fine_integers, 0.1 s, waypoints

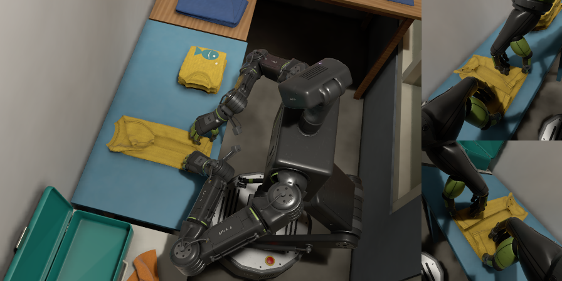R 329 -67 804, -3 9 -100, 90 43 1, 35, tips 15 22 124, 21 72 125, 4 72 125, -12 73 122, -28 75 109. L 322 44 804, -1 -11 -99, -89 45 -4, 34, tips 15 -22 125, 21 -72 126, 4 -72 125, -12 -73 122, -28 -74 109. Base. Camera 238 673 2234, 4 -46 -89, -97 -22 7
32852,-6683,80403,-16343,-25965,-940,3494,1494,2170,12443,2072,7166,12510,403,7160,12550,-1240,7287,12173,-2778,7462,10919,32220,4446,80398,16020,-26199,1290,3449,1454,-2216,12459,2131,-7154,12570,420,-7177,12516,-1235,-7257,12168,-2791,-7403,10904,0,0,0

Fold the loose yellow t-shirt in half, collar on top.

32842,-6572,79713,-16341,-25967,-953,3512,1483,2115,12488,2051,7182,12483,401,7254,12544,-1259,7223,12189,-2793,7359,10915,32135,4487,79699,15804,-26316,1317,3441,1468,-2198,12460,2128,-7160,12568,423,-7183,12513,-1232,-7263,12164,-2786,-7421,10904,-5,0,1
